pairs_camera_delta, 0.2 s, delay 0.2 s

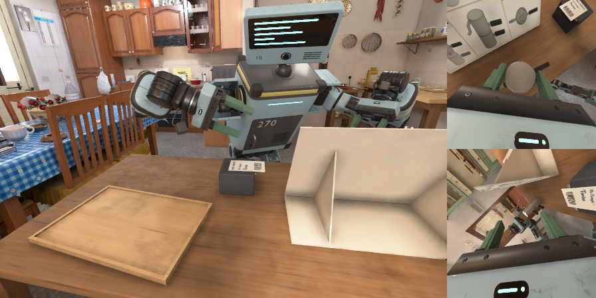R 46 -69 557, 92 37 12, -33 60 73, 76. L 455 -49 707, -53 84 -7, -56 -30 77, 63. Base. Camera 389, -3 -93 -37

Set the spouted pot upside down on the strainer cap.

R: position x=+0 y=+0 z=+0 | L: position x=+1 y=+9 z=+4 grip=-10 | base forward=+0 left=+0 turn_left=+0.0
